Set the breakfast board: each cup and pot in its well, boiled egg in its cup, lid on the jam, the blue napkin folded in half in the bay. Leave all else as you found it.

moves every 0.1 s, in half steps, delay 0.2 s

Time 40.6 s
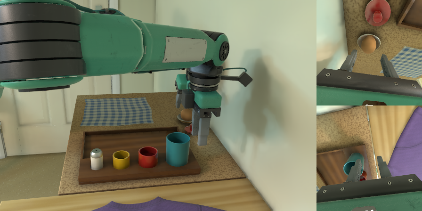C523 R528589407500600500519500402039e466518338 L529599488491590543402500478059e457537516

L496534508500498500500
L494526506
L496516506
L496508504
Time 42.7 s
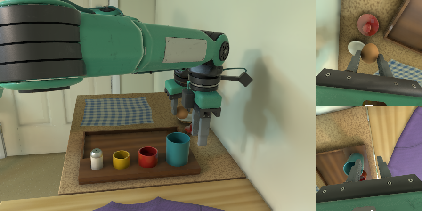C523 R528589407500600500519500402039e466518338 L522601477503595531409515461041e455536527

L456486428474468461500
L456486430474468459500
L458486432474468459500e500498500
L460486432474468461500
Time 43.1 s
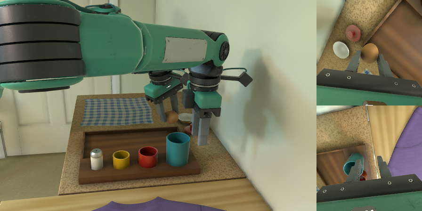C523 R528589407500600500519500402039e466518338 L512598461526595515429530436041e453535534

L460484432476468461500
L458484434476466461500
L456484436474466461500
L456484434474468459500
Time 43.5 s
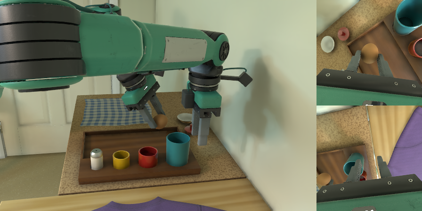C523 R528589407500600500519500402039e466518338 L503595445552585507458533415041e454535531

L454482435476468459500
L452482433476468461500
L452486435476470463500e507522407
L456490440480474467500
